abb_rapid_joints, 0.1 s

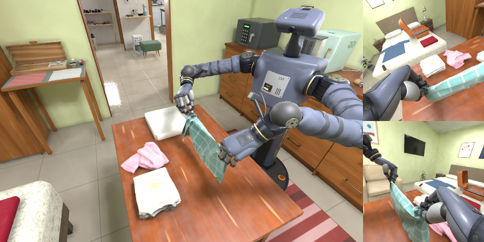R joints 67 47 -54 101 79 -45 33, 612 -95 240, 11 63 -77, 88 29 36, 0, tips 15 39 124, 22 51 126, 2 47 126, -13 47 122, -28 48 109. L joints 90 39 -72 75 86 -67 28, 674 168 233, -8 -31 -95, -97 24 0, 0, tips 13 -42 124, 22 -53 126, 3 -49 125, -12 -47 122, -28 -49 109. Torso joints 571. Base. Camera 1033 412 679, -47 -65 -60, -81 59 0
T_ROB_R: MoveAbsJ [67.0,47.3,-53.5,101.3,79.1,-44.7,33.5], vmax, fine, tool0;
T_ROB_R: g_MoveTo 0.0;
T_ROB_R: Set_thumb [14.5,39.2,124.4];
T_ROB_R: Set_index [21.5,50.7,125.8];
T_ROB_R: Set_middle [2.1,47.3,125.7];
T_ROB_R: Set_ring [-12.7,46.5,121.8];
T_ROB_R: Set_little [-28.1,48.5,109.3];
T_ROB_L: MoveAbsJ [89.6,39.5,-71.5,75.4,86.0,-67.0,27.5], vmax, fine, tool0;
T_ROB_L: g_MoveTo 0.0;
T_ROB_L: Set_thumb [13.4,-42.2,124.3];
T_ROB_L: Set_index [22.0,-52.7,126.4];
T_ROB_L: Set_middle [3.4,-48.6,124.6];
T_ROB_L: Set_ring [-12.3,-46.9,121.7];
T_ROB_L: Set_little [-27.7,-49.0,109.5];
Set_torso [571.3];
Set_base [0.0,0.0,0.0];

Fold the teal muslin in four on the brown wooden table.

T_ROB_R: MoveAbsJ [68.0,46.7,-54.0,100.5,75.1,-46.8,42.1], vmax, fine, tool0;
T_ROB_R: Set_thumb [19.6,75.5,105.0];
T_ROB_R: Set_index [18.5,28.0,114.5];
T_ROB_R: Set_middle [5.4,36.9,119.0];
T_ROB_R: Set_ring [-12.7,46.4,121.8];
T_ROB_R: Set_little [-28.0,48.4,109.3];
T_ROB_L: MoveAbsJ [90.9,37.7,-73.3,72.5,86.5,-66.0,26.4], vmax, fine, tool0;
T_ROB_L: Set_thumb [20.4,-78.9,104.3];
T_ROB_L: Set_index [18.6,-28.7,115.1];
T_ROB_L: Set_middle [4.8,-39.9,119.4];
T_ROB_L: Set_ring [-12.3,-46.8,121.7];
Set_torso [568.3];
Set_base [-0.2,0.0,0.0];
